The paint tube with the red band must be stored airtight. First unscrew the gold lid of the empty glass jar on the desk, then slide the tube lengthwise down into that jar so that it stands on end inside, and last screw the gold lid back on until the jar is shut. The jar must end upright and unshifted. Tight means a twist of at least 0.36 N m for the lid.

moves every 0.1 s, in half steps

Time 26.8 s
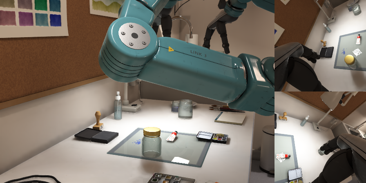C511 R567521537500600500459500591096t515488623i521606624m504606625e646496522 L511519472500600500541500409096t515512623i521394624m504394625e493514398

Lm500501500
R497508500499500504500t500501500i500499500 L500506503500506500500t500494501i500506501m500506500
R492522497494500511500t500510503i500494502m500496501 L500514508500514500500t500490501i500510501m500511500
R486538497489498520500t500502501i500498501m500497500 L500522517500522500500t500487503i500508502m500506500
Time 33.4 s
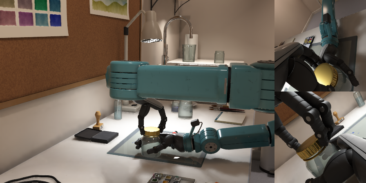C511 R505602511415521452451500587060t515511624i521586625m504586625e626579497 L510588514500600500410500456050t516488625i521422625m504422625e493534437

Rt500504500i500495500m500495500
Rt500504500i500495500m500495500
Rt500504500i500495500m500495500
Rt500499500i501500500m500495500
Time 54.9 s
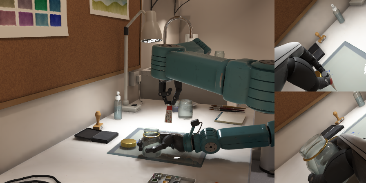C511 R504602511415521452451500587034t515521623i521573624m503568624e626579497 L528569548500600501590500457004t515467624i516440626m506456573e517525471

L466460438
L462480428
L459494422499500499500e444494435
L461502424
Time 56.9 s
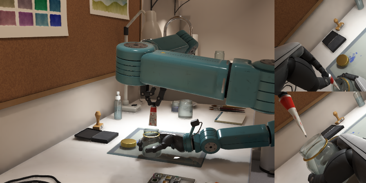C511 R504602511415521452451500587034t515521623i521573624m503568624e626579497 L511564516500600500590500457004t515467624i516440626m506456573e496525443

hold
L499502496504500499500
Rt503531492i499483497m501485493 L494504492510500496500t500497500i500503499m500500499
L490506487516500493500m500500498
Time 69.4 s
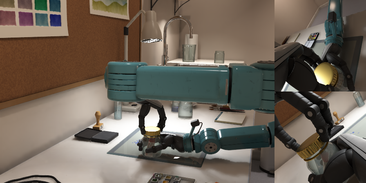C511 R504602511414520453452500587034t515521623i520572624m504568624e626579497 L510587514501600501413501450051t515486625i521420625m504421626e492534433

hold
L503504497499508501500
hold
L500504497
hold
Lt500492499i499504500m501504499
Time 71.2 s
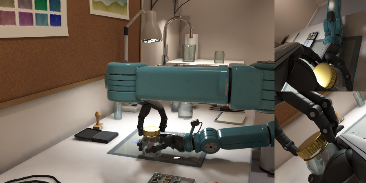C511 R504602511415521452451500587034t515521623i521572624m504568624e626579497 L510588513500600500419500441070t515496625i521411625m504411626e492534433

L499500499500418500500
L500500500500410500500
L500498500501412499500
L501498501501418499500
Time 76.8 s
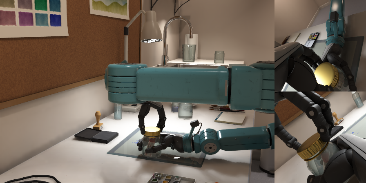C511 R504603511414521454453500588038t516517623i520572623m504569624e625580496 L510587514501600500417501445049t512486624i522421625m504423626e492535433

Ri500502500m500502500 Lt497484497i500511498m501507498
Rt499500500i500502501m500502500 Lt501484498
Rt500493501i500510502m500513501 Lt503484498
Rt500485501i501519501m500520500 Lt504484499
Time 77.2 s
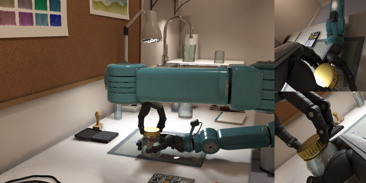C511 R504602511414521453452500588047t515515623i520577625m504575624e626579497 L510587514501600500417501444050t509487624i522422625m505422625e492535433

Rt500477500i501523500m500526500 L500500500
Rt500481500i501516500m500520500 Lt504483498m500507499
R510496504t500488500i500511500m500513501
R527492516i500504500 Lt504482498i498509499
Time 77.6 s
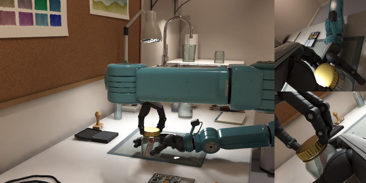C511 R505602511415521452451500587096t515491624i521601625m504602625e627580498 L510588514501600500417501444050t511488624i523422625m505423625e492535433

R549490527i500502500m500502500
R566486535
R576476543 Lt504482498i499511499
R581466544
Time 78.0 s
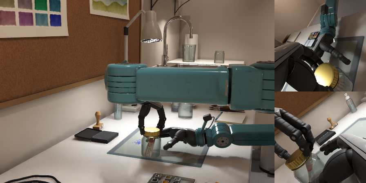C511 R516600517414521453452500587096t515490624i521604625m504604625e641584507 L510587514501600500417501444050t512487624i521422625m505423626e492535433

R579452543e585482565
R571438540
R561430535
R552430527
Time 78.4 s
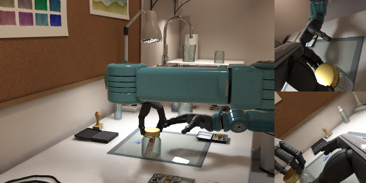C511 R533587527414521453452500588096t515490624i521603625m504604625e658579519 L510587514501600500417501444050t515488625i521422626m505423625e492535433

R544440524
R534452520
R521468513
hold
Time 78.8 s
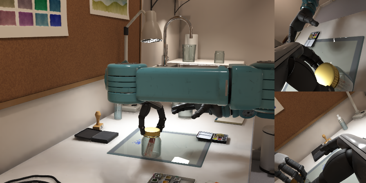C511 R540576531415521452451500587096t515490624i521603625m504604625e665573526 L510587514501600500417501444050t515488625i521422626m505423625e492535433

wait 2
Lt501491499i500505499m500503499
Lt499500500i500501500m500501500
Lt500501500i500499500m500499500
Lt500501500i500498500m500498500
Lt500501500i500498500m500497500
Lt500502500i500497500m500497500
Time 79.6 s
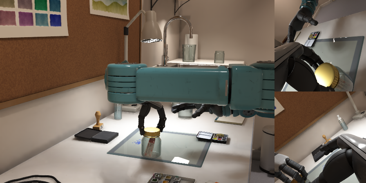C511 R541576531415521452451500587096t515490624i521603625m504604625e665573526 L510587514501600500417500444055t514490625i521420626m505421626e492535433

Lt500508500i500492500m500490500
Lt501510500i500489500m500487500
Lt501507500m500490500
hold
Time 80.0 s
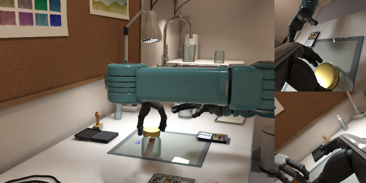C511 R541576531415521452451500587096t515490624i521603625m504604625e665573526 L510587514501600500417500444075t515499625i522409626m504409626e492535433

hold
hold
L500490500t500499500
L500470500
L500448497
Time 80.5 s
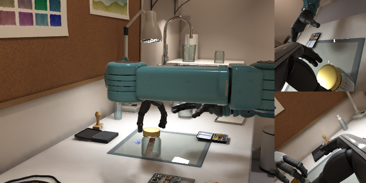C511 R541576531415521452451500587096t515490624i521603625m504604625e665573526 L510583514501600500417501444076t515499625i522408626m504408626e492534433

L504430493
L511424477
L524428456
L531440441e490474445
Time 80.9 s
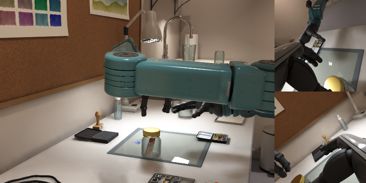C511 R541576531415521452451500587096t515490624i521603625m504604625e665573526 L514568507500600500417500444076t515499625i522408626m504408626e491529428

L533450439
L528460446
L523470458
L514482472
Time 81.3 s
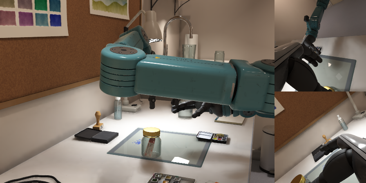C511 R541576531415521452451500587096t515490624i521603625m504604625e665573526 L519560497500600500417500444076t515499625i522408626m504408626e489526418

hold
hold
hold
L500500500
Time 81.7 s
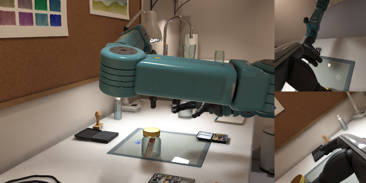C511 R541576531415521452451500587096t515490624i521603625m504604625e665573526 L520560496501600500417501444076t515499625i522408626m504408626e489526417

hold
hold
hold
hold
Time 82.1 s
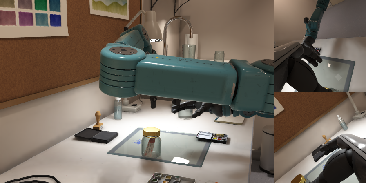C511 R541576531415521452451500587096t515490624i521603625m504604625e665573526 L520560496501600500417501444076t515499625i522408626m504408626e489526417

hold
hold
hold
hold
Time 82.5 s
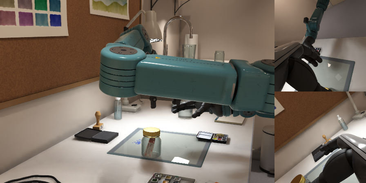C511 R541576531415521452451500587096t515490624i521603625m504604625e665573526 L520560496501600500417501444076t515499625i522408626m504408626e489526417

done
